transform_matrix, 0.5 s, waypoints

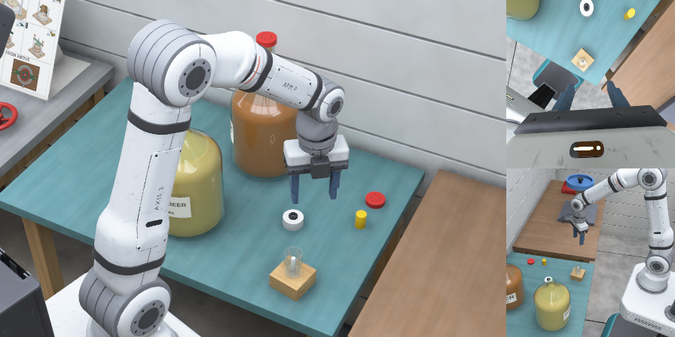R 491 -28 262, -1 0 -100, 79 -61 -1, 62. Camera -419 -737 1353, 54 51 -67, 68 -73 -1
matrix: 0.614 0.789 -0.010 0.491 0.789 -0.614 -0.004 -0.028 -0.009 -0.005 -1.000 0.262; gripper: 0.062

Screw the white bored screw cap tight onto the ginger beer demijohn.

matrix: 0.054 0.998 -0.007 0.570 0.999 -0.054 0.003 0.071 0.003 -0.007 -1.000 0.153
